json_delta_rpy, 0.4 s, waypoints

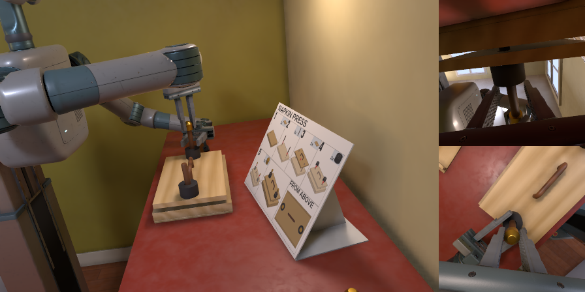R 431 255 187, 0 0 -100, -85 -53 0, 29. L 429 246 122, -17 -98 11, 98 -17 0, 50. Base. Camera 557 -965 565, -2 93 -36, 99 -3 -14

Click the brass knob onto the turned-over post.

{"right": {"position": {"x": 0.1, "y": -0.3, "z": -8.8}, "rotation": {"roll": 0.1, "pitch": -0.3, "yaw": 0.4}, "grip": 0.00}, "left": {"position": {"x": 0.0, "y": 0.1, "z": 0.0}, "rotation": {"roll": 0.6, "pitch": -0.1, "yaw": -0.1}}, "base": {"forward": 0.1, "left": -0.1, "turn_left": 0.0}}
